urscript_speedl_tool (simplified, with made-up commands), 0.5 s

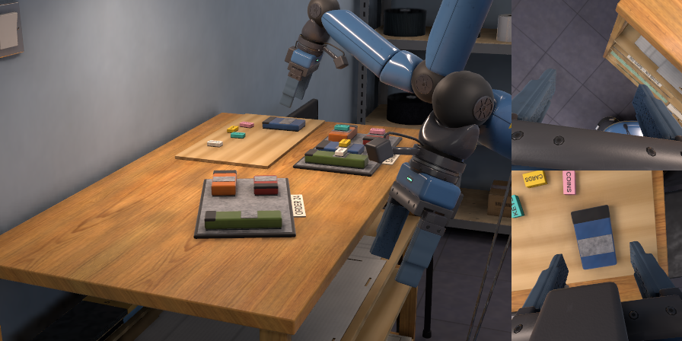R 83 426 1851, -32 94 13, 37 0 93, 78. L 175 434 927, -37 92 -14, -16 8 98, 94. Base. Camera 512, 0 31 95, 100 2 0

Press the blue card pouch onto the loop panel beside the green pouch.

right: speedl(in_tool([0.001, -0.002, 0.106, 0.00, 0.00, 0.00]), a=5)
right: rq_move(42)
left: speedl(in_tool([0.000, 0.000, 0.000, 0.00, 0.00, 0.00]), a=5)
left: rq_move(0)
set_base([0.000, 0.000, 0.000])
